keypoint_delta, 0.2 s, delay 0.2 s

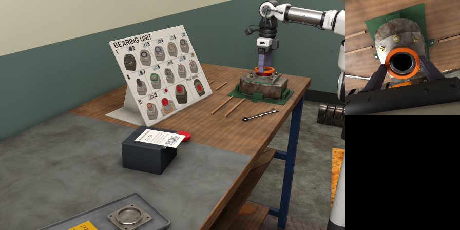R 367 397 1480, 0 100 -1, 50 0 86, 76. Base. Camera 1360, 0 38 93, 100 0 0

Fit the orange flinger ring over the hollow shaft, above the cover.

R500517500505501508495501491 B500500500
